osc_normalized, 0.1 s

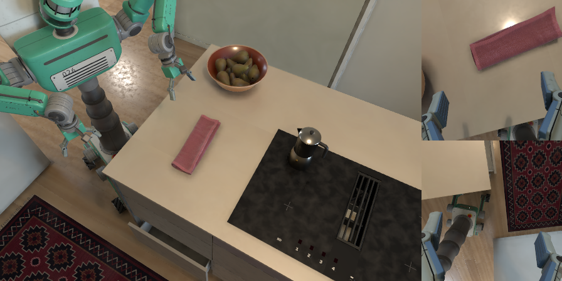R 467 -195 188, 0 0 -100, 0 -100 0, 116. L 499 255 205, 41 11 -91, 27 -96 0, 116. Base. Camera 1264 -226 1166, -43 35 -83, 63 77 0

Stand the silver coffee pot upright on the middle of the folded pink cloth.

[0.000, 0.000, 0.000, 0.000, 0.000, 0.000, -1.00, 0.000, 0.000, 0.000, 0.000, 0.000, 0.000, -1.00, -0.004, 0.003, -0.010]
